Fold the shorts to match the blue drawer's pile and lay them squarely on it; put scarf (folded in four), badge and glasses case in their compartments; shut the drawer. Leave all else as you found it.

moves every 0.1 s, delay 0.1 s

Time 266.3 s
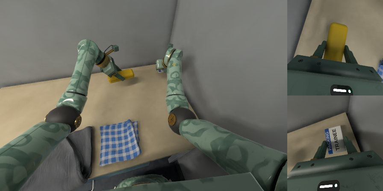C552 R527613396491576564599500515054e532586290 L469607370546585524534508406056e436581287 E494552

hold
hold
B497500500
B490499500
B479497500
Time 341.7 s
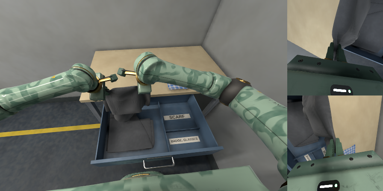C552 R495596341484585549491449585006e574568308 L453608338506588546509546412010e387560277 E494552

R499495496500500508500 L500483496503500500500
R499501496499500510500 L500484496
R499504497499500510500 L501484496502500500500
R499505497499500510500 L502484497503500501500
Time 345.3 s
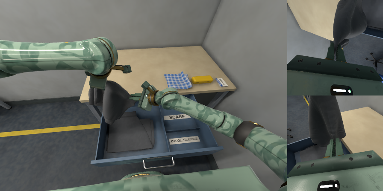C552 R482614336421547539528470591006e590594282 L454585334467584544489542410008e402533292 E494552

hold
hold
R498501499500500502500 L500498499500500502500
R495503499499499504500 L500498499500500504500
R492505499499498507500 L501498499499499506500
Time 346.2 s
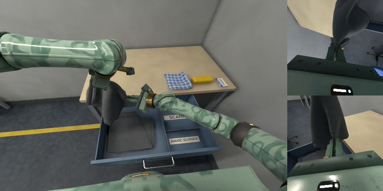C552 R476617336413534536530478593006e588596281 L454584334455580540485538409008e409528295 E494552

R489504498498498509500 L501497499498499508500
R488504498499499510500 L501498499498499508500
R487504498499499510500 L501497499498499507500
R487503498499499510500 L500497498499500507500
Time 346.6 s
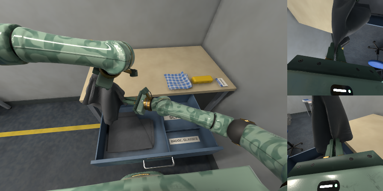C552 R471619335408522533530485594006e585593286 L454583333446576537483533407008e415524297 E494552

R488503499499499509500 L500497499499500508500
R489503499499499509500 L500497499498499508500
R489502499499499509500 L501497499498499508500
R490502498499499508500 L501498499499499506500
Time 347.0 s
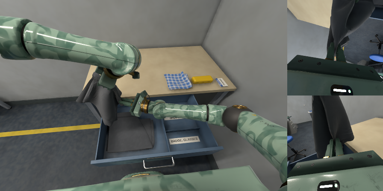C552 R466621335406510532531491595006e581586294 L454582333437570535480529406008e421520298 E494552

R492501498499499506500 L500498499500500504500
R496500499 L500498499500500503500
hold
L501498500500500500500
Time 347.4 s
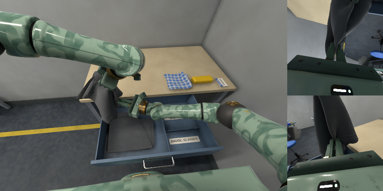C552 R464621334405505531530493595006e578586296 L454582333434567534479527406008e424519298 E494552

hold
L500499499
hold
hold
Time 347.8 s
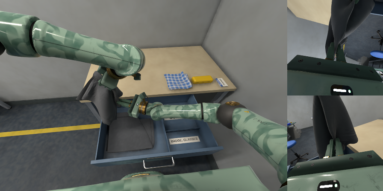C552 R464621334405505531530493595006e578586296 L454582333435567534479527406008e424519298 E494552

R500500499500500501500
hold
hold
R500499500
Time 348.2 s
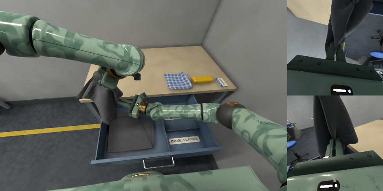C552 R464621334405504531530493595006e577586296 L454582333435567534479527406008e424519298 E494552

hold
hold
hold
hold
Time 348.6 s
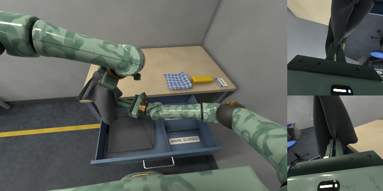C552 R464621334405505531530493595006e577586296 L454582333435567534479527406008e424519298 E494552

hold
hold
hold
hold
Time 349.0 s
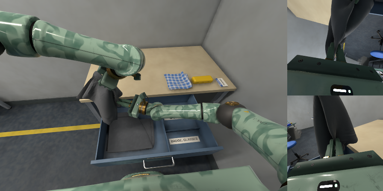C552 R464621334405505531530493595006e577586296 L454582333435567534479527406008e424519298 E494552

hold
hold
hold
hold
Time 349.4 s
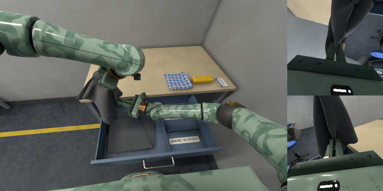C552 R464621334405505531530493595006e577586296 L454582333435567534479527406008e424519298 E494552

hold
hold
hold
R500500499500500500524
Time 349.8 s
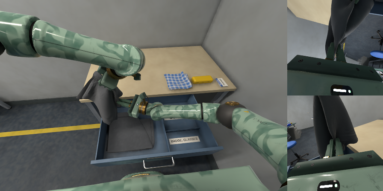C552 R464621334405505531530493595006e577586296 L454582333435567534479527406008e424519298 E494552

hold
hold
hold
R502499499
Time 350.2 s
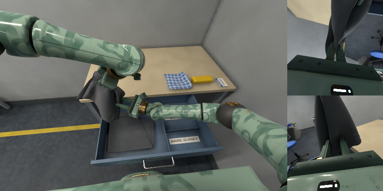C552 R464621334405505531530493595030e577586296 L454582333435567534479527406008e424519298 E494552

R506498497
R512498496
R517497494
R521496493e520494498
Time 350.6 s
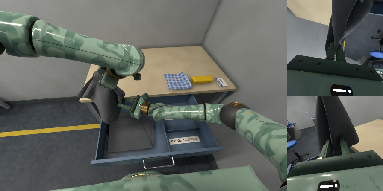C552 R468621333405505531530493595030e582586294 L454582333435567534479527406008e424519298 E494552

R522496492
R522496492500500500505
R521496492
R521496492500500500510
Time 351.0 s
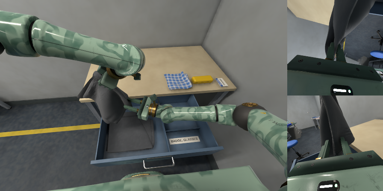C552 R478619330405505531531494595035e592583292 L454582333435567534479527406008e424519298 E494552

R521497492
R521497492501499500510
R521496492
R520496493500500500505
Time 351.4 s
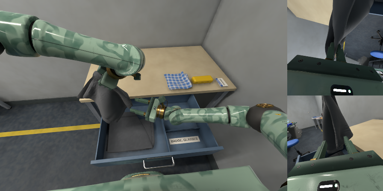C552 R487618327405505531530493595055e600580290 L454582333435567534479527406008e424519298 E494552

R516497494
R511498496
R505499498
hold
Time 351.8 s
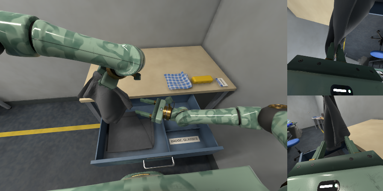C552 R492617325405505531530493595060e604578288 L454582333435567534479527406008e424519298 E494552

hold
hold
R500499499
hold
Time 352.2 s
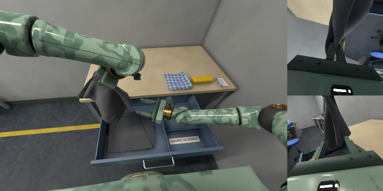C552 R492617325405505531530493595060e604578288 L454582333435567534479527406008e424519298 E494552

hold
hold
hold
hold
hold
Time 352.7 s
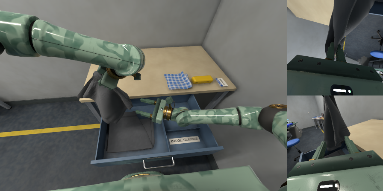C552 R492617325405505531530493595060e604578288 L454582333435567534479527406008e424519298 E494552

hold
hold
hold
hold
hold
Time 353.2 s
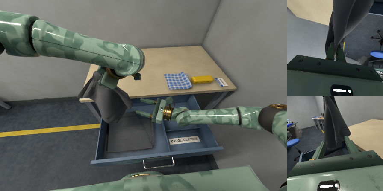C552 R492617325405505531530493595060e604578288 L454582333435567534479527406008e424519298 E494552

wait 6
L500498499
L500493499499501499500
L500486500499501498500
L500479500499502496500e488492495
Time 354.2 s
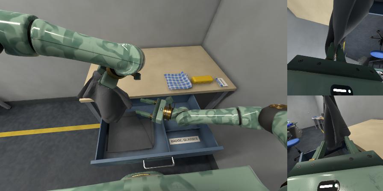C552 R492617325405505531530493595060e604578288 L454580333436569534479527406008e423518297 E494552

L500474499498503495500e487491494
L500472499498503495500
L501472499498503495500
L501471499498503494500
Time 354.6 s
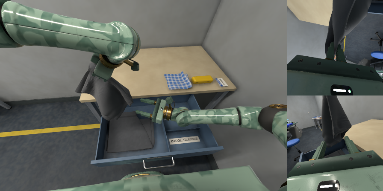C552 R492617325405505531530493595060e604578288 L454570333442574534477526406008e417513294 E494552

L501472499497503494500
L500472500498503495500
L500472499498503495500
L500472499498503494500e492485490
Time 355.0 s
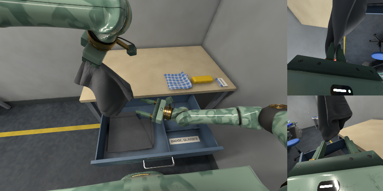C552 R492617325405505531530493595060e604578288 L454558333450580534475525406008e412508291 E494552

L501472499498503494500
L501472499498503495500
L501471500498503495500
L500473499498503495500
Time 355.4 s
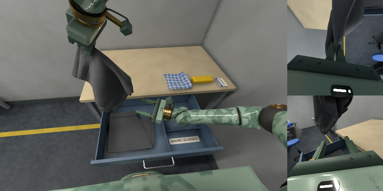C552 R492617325405505531530493595060e604578288 L455547333459585533473524407008e410503287 E494552

L500472499498503494500
L500472499497503494500
L501473499498503495500
L501476499498502496500e500488492
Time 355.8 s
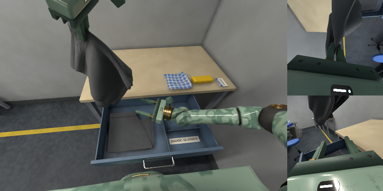C552 R492617325405505531530493595060e604578288 L455535333468589531471522407008e408499284 E494552

L500482499499501497500e501489493
L500490499499501498500e499495496
Le499499499
hold
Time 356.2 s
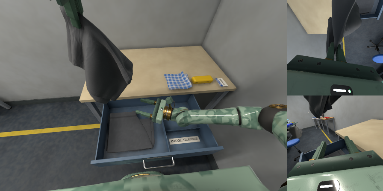C552 R492617325405505531530493595060e604578288 L455529333472591530470522407008e408496282 E494552

hold
hold
hold
hold
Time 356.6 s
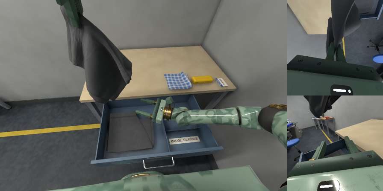C552 R492617325405505531530493595060e604578288 L455529333472591530470522407008e408496282 E494552

hold
hold
hold
hold
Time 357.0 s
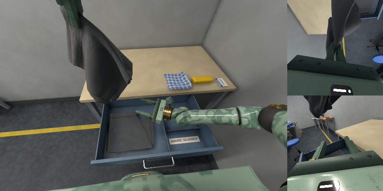C552 R492617325405505531530493595060e604578288 L455529333472591530471522407008e408496282 E494552

hold
hold
hold
hold
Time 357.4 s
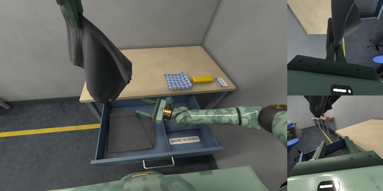C552 R492617325405505531530493595060e604578288 L455529333472591530471522407008e408496282 E494552

hold
hold
hold
hold
hold
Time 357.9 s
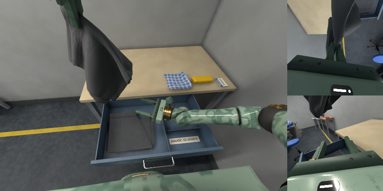C552 R492617325405505531530493595060e604578288 L455529333472591530471522407008e408496282 E494552

hold
hold
hold
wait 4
R500498500500499502500 L501498498500502500500
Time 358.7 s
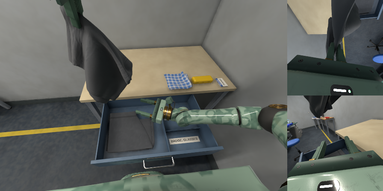C552 R492617325405505531530493595060e604578288 L455529333472591530471522407008e408496282 E494552

R500497499500498505500 L502497497501504500500
R500496498501497507500 L503495496501506500500
R499495498501497508500 L504494495500508500500
R499494498501497509500 L504493495500509500500
